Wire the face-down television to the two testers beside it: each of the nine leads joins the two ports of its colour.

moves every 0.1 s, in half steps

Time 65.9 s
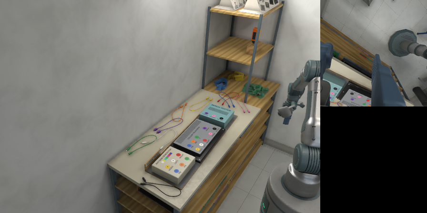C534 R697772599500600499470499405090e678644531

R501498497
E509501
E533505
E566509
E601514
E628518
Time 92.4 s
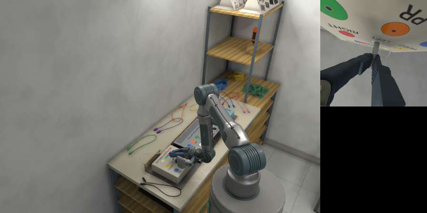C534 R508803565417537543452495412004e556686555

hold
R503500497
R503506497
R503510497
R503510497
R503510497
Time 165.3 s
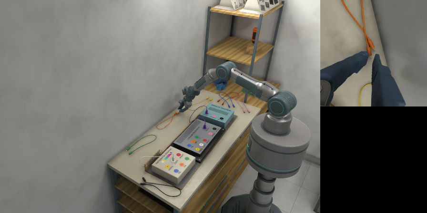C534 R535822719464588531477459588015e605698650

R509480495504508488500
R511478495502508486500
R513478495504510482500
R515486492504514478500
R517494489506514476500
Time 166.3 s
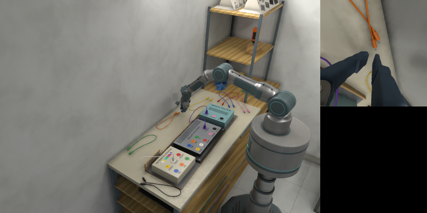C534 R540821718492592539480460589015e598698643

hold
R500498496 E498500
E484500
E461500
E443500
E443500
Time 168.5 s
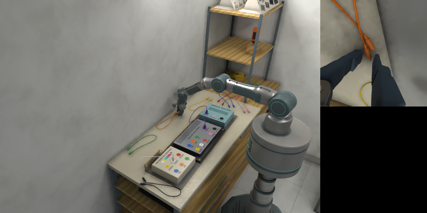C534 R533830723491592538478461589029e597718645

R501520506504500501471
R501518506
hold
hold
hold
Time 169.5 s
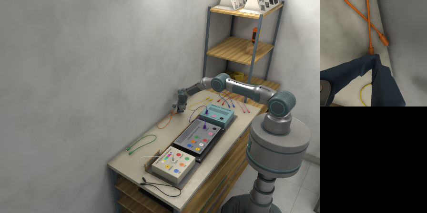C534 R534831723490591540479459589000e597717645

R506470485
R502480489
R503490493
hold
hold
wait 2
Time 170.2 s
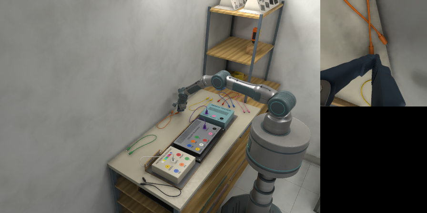C534 R534828722490591540479459589000e597712644

R500496498
hold
hold
hold
R502496498500500500523
hold
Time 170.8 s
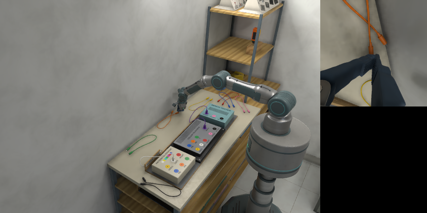C534 R534828722490591539479459589000e597712644

hold
hold
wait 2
R499494496500498500500
R487494494496492503500
R476494492493488507500
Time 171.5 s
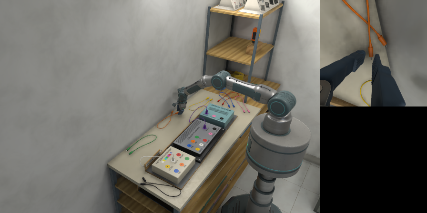C534 R532828722489592538477460589023e597712644

R477508495493488507500
R486518501
R494524502498498500500
R498516504
R500510502
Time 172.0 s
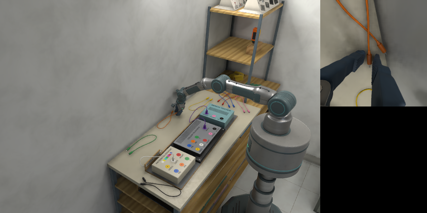C534 R529831722485593534473463589023e598720645

hold
hold
hold
R500508502502500502493
hold
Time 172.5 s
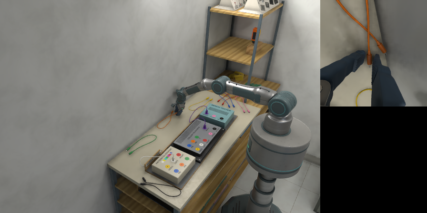C534 R529831722485593533473464589023e598722645

hold
hold
R504504500502500502494
R504504498
hold
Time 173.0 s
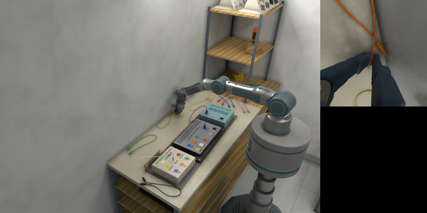C534 R528832723484593534473463589009e598722645

hold
hold
hold
hold
hold
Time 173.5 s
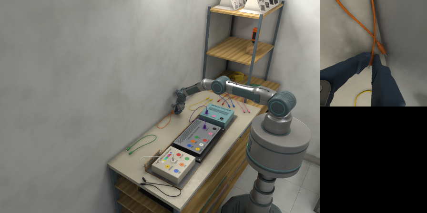C534 R528832723484593534473463589009e598722645

hold
hold
hold
hold
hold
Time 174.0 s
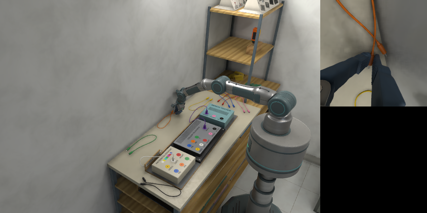C534 R528832723484593534473463589010e598722645

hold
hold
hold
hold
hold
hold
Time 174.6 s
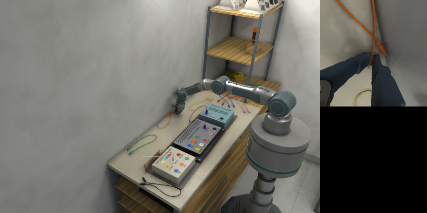C534 R528832723484593534473463589010e598722645

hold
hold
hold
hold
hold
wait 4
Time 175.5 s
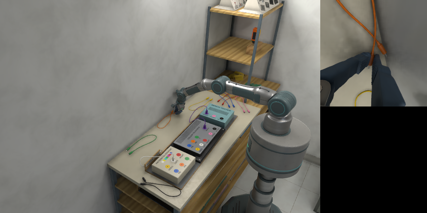C534 R528832723484593534473463589010e598722645

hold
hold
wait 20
R504502496500500500497
hold
hold
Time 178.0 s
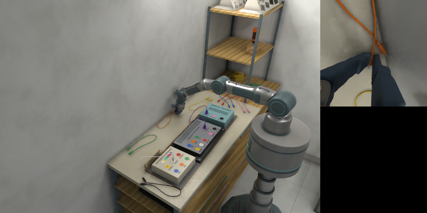C534 R528832723484593534473463589009e598722645

hold
hold
hold
R506498496
R508486492
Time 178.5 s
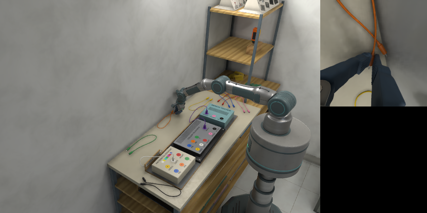C534 R528832723484593534473463589008e598722645

R510472488
R507460484
R507462484
R506476490
hold
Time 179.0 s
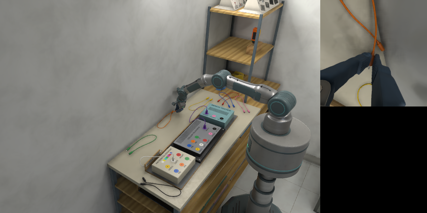C534 R530826720484593534473463589008e597711645

hold
R502496496
hold
R504494490
R503496478
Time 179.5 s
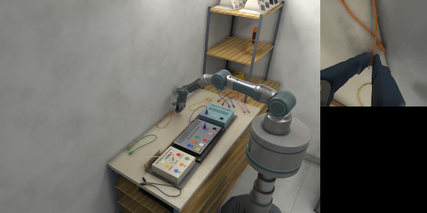C534 R530826719484593534473463589008e597710644

R504492460
R506488440502502500500
R509490426
R510500417
R510512423
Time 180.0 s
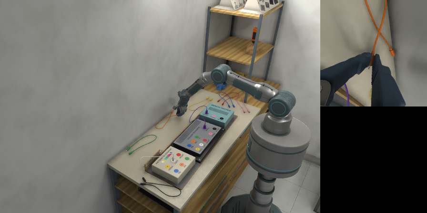C534 R531825703484592535474462589008e594698639

R507522440
R506518462
R505508482
hold
hold
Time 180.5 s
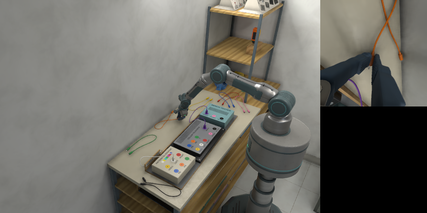C534 R532829697484592535474462589008e592696636

hold
hold
R502510498
R502520498500500500507
R502516498
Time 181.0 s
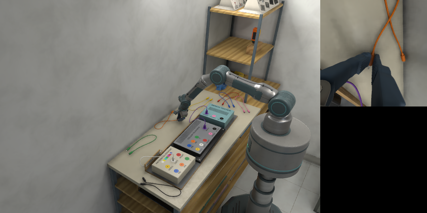C534 R532831697485593535474462589014e592699636

hold
R502498496
R502496496
R504488492
R507474490
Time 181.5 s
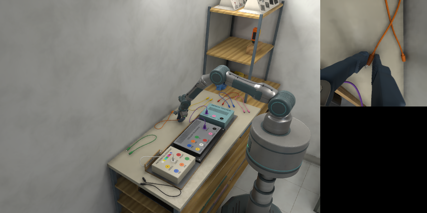C534 R532831696485593535474462589015e592698636

R517452487
R527436486
R533432488
R534440492
R522462495
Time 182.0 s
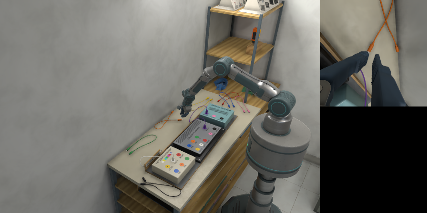C534 R539816694484592535474462589015e596683635

R510484497
hold
hold
E502500
E518500
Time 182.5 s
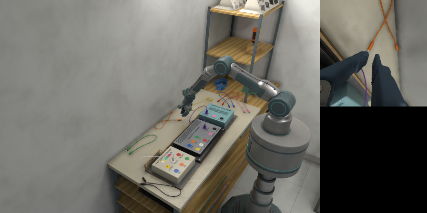C534 R539816694484593535474462589015e597681635

E547500
E583500
E613500
E629500
E628500
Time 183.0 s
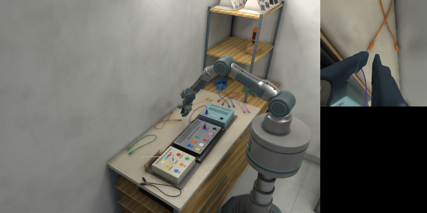C534 R539816694485593535474462589015e597681635

E608500
E574500
hold
hold
hold
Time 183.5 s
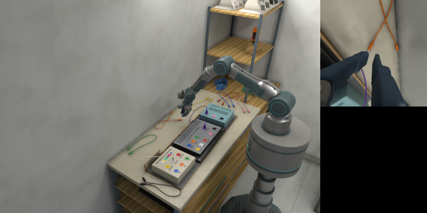C534 R539816694485593535474462589015e597681635

hold
hold
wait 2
B496501500
B489503500
B485505500
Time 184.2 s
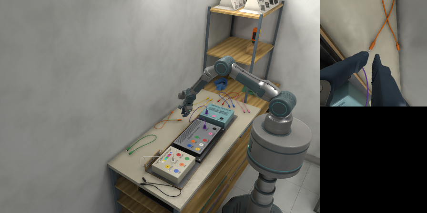C534 R541816693485593534474463589015e598681634

B489504500
hold
hold
hold
hold
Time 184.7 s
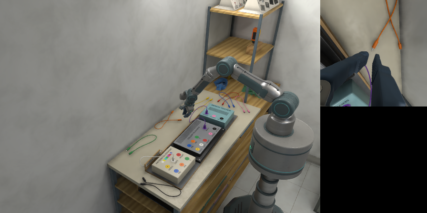C534 R543816692485593534474463589015e600682632

hold
R494494498501508496500
R483496501501520490500
R475502501500530485500
R475510500500536484500
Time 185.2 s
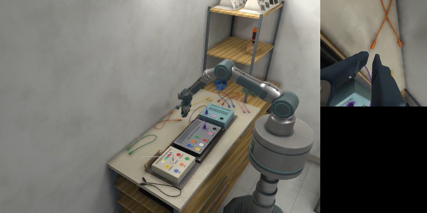C534 R539816692497593536485464592015e597686630

R482516501501532484500
R490520501501522488500
R498512500502512494500
hold
hold
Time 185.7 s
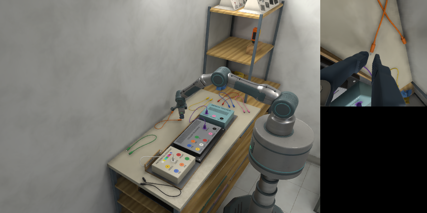C534 R537820693509593536495464593015e592698628

R502498496
R498500498
R490510502
R480522506
R478536510500498502500
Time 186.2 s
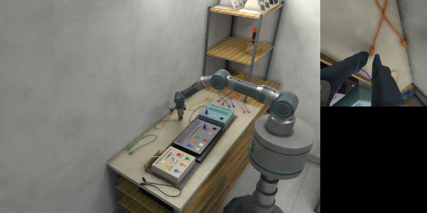C534 R534823694509593536495464593015e591702628

R480540514
R490536514
R498528508
R502520504
R504514502
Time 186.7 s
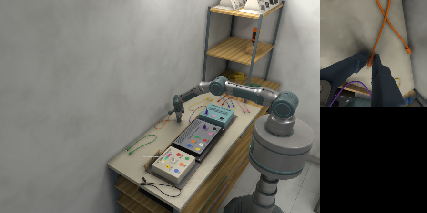C534 R532832697508593536495464593015e591715630

R504508502
R504504500500500500485
hold
hold
hold
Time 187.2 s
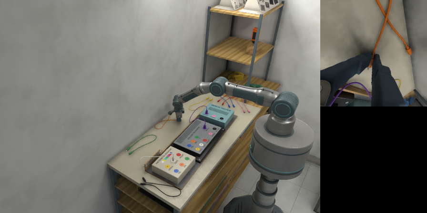C534 R532832697507593536495464593007e591716630

hold
hold
R504500498
R504490496
R506474492
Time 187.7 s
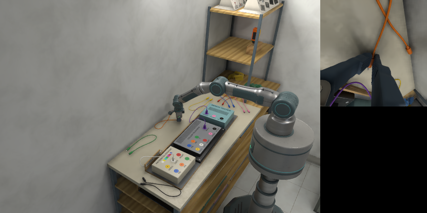C534 R532832697508593536495464593007e591716630

R504446488
R506422482
R509404470
R513400458
R515422448
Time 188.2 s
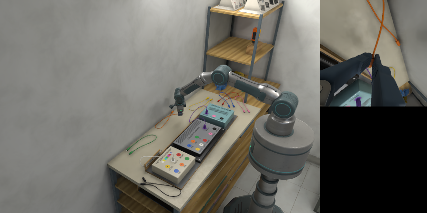C534 R534812690507593537495464593007e592694627

R515452448
R511480466
R504492486
hold
hold
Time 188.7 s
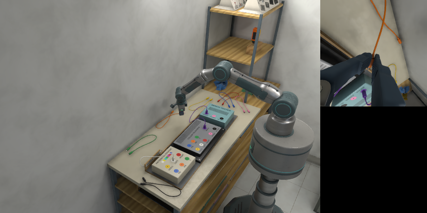C534 R536808685508593536495464593007e593685623

R502476494502494498500
R504456488502486494500
R505434484504474486500
R507430482507462478500
R508426483509452471500
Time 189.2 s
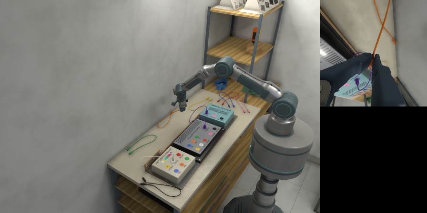C534 R536796682509590542471462588007e594677619

R508428481508448467500
R507428481509448467500
R507428481510448465500
R507428481509448464500
R508428481510450463500
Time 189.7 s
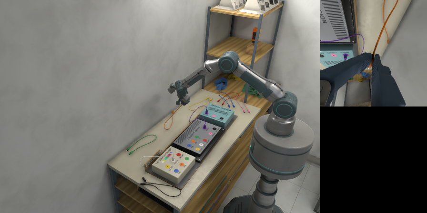C534 R538778678513583554425473560007e596665611

R508428478510450462500
R509428477510450462500
R507430477510452461500
R509430476511454461500
R509430474513454460500
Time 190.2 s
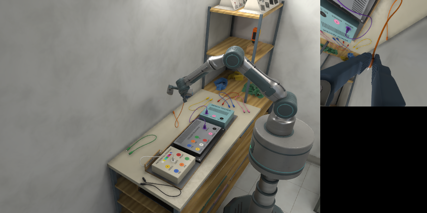C534 R540760673513573567402500519007e600654602

R509432473511454457500
R508434469511456456500
R509436466512458456500
R509440463513458456500
R513444460514458456500
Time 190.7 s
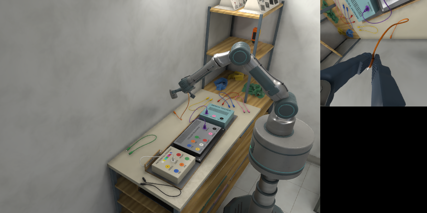C534 R541745665510561579409538482007e605645593

R514452455514458455500
R513462452513460454500
R513476450513462452500
R512490448511462450500
R514504449512464450500
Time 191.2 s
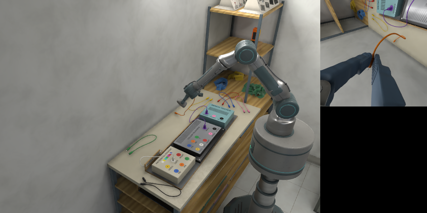C534 R544738652502549587444573461007e609639584

R513514452512466450500
R512526457511466448500
R510532461511466448500
R511536464513468448500
R510538465514470447500
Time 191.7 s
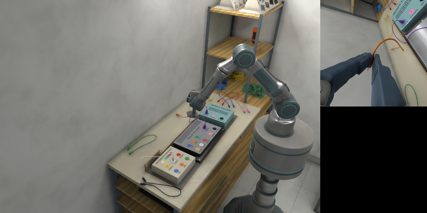C534 R547746642496539592495592461007e605642578

R508542468514470448500
R507544470515470449500
R509544473515470447500
R508546473516470448500
R505548475515470448500
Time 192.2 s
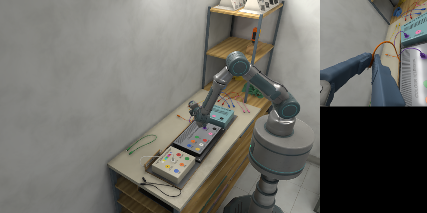C534 R548758634486530594547586479007e597650573

R505548474516470446500
R505548477517470447500
R507550477518470447500
R506552477519470449500
R506554476520470450500
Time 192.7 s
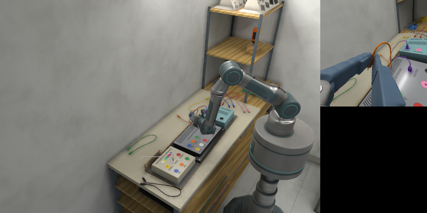C534 R549771628474524594583555509007e589661569

R505554477520470449500
R504556478521472448500
R506562476521472451500
R507572474519472453500
R507588468515476462500
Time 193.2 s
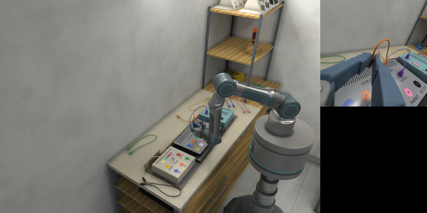C534 R550788621460521589592511538007e581677564

R507598465509482471500
R507590468505488480500
R506568477501492488500
R507536490
R504512497
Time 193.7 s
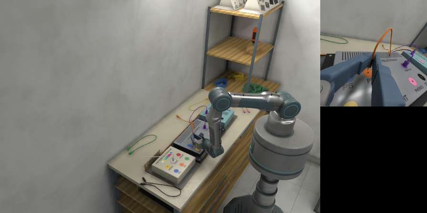C534 R551805615456523587589498545007e576695559

hold
hold
hold
hold
R504498505
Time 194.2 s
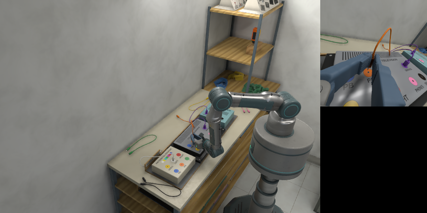C534 R551805615456524587589498545007e576695559

hold
hold
hold
R504504505
R508512507
R508516507
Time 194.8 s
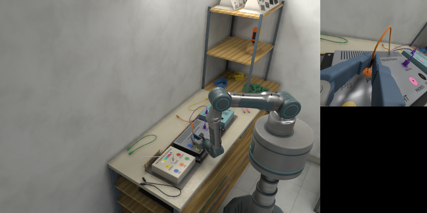C534 R551807616456524587589498545007e575697560

R504516505
R501512503
R502510501
hold
hold
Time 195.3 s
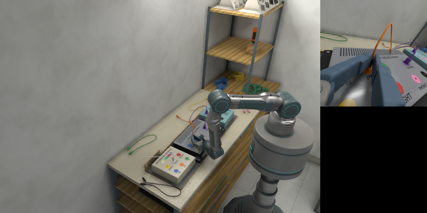C534 R551810616456523587589498545007e575700560

hold
R504506500
R504510497
hold
R505508496498500499510
